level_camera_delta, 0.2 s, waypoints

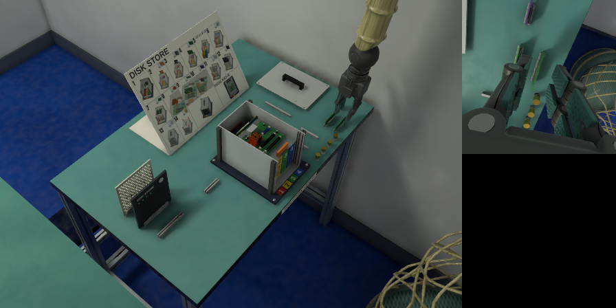R 382 1108 1111, -4 100 1, 79 4 -61, 32. Base. Camera 1187, 0 77 64, 100 0 0

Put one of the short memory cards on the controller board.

R506516504501504500500
